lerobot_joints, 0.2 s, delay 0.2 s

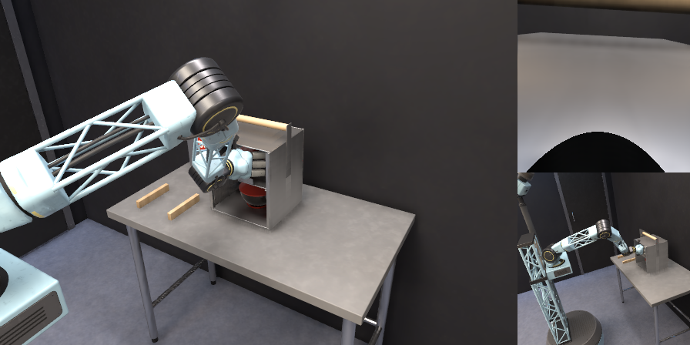R joints 31 69 42 99 -3 -57 52, 995 -12 950, 98 -3 -17, -3 -100 0, 122, tips 0 -74 176, 30 57 179, 0 71 177, -30 62 178. Torso joints 542. Base. Camera -97 -707 1561, 75 47 -46, 52 -85 -2
{"j1.pos": 31.2, "j2.pos": 69.1, "j3.pos": 42.1, "j4.pos": 99.4, "j5.pos": -3.4, "j6.pos": -57.1, "j7.pos": 51.9, "grip.pos": 80, "thumb_x.pos": 0.0, "thumb_y.pos": -74.5, "thumb_z.pos": 175.9, "index_x.pos": 30.3, "index_y.pos": 57.1, "index_z.pos": 178.9, "middle_x.pos": 0.0, "middle_y.pos": 71.2, "middle_z.pos": 177.4, "ring_x.pos": -30.3, "ring_y.pos": 62.2, "ring_z.pos": 178.2, "t1.pos": 542.1, "forward.pos": 0.0, "left.pos": 0.0, "turn_left.pos": 0.0}

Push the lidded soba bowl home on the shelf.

{"j1.pos": 31.0, "j2.pos": 68.7, "j3.pos": 42.2, "j4.pos": 99.6, "j5.pos": -2.8, "j6.pos": -57.1, "j7.pos": 51.6, "grip.pos": 71, "thumb_x.pos": 0.0, "thumb_y.pos": -59.1, "thumb_z.pos": 177.5, "index_x.pos": 30.3, "index_y.pos": 56.9, "index_z.pos": 179.4, "middle_x.pos": 0.0, "middle_y.pos": 54.7, "middle_z.pos": 178.7, "ring_x.pos": -30.3, "ring_y.pos": 55.7, "ring_z.pos": 178.4, "t1.pos": 542.1, "forward.pos": 0.0, "left.pos": 0.0, "turn_left.pos": 0.0}
